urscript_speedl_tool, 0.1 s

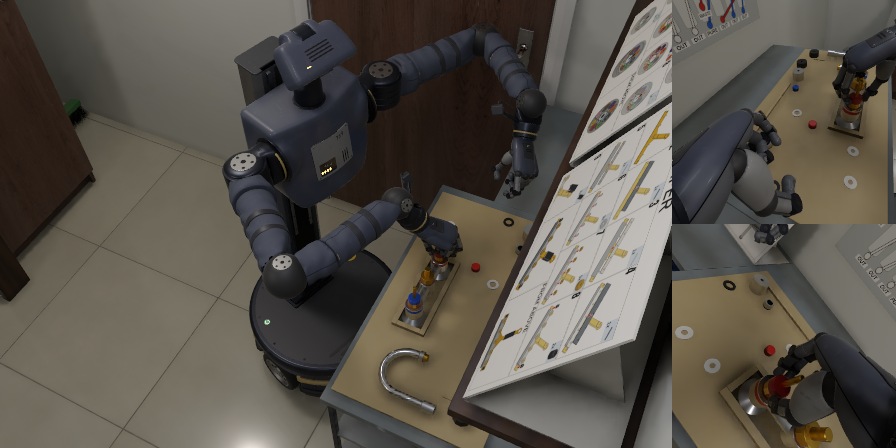R 157 1460 1088, 0 100 1, 100 0 -9, 22, tips 15 27 124, 24 64 125, 6 64 125, -10 40 58, -21 40 52. L 317 1416 1244, -48 87 -13, -26 0 96, 25, tips 16 -19 106, 16 -75 108, 6 -43 74, -10 -40 66, -21 -39 59. Base. Camera 1556, -5 77 63, 100 7 0

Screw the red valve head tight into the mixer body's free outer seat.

speedl(in_tool([0.000, 0.000, 0.000, 0.01, 0.01, 1.96]), a=5) # right
rq_move(236) # right
set_thumb([0.000, 0.000, 0.000]) # right
set_index([0.000, 0.000, 0.000]) # right
set_middle([0.000, 0.000, 0.000]) # right
set_ring([0.000, 0.000, 0.000]) # right
set_little([0.000, 0.000, 0.000]) # right
speedl(in_tool([0.000, 0.000, 0.000, 0.00, 0.00, 0.00]), a=5) # left
rq_move(188) # left
set_thumb([0.000, 0.000, 0.000]) # left
set_index([0.000, 0.000, 0.000]) # left
set_middle([0.000, 0.000, 0.000]) # left
set_ring([0.000, 0.000, 0.000]) # left
set_little([0.000, 0.000, 0.000]) # left
set_base([0.000, 0.000, 0.00])
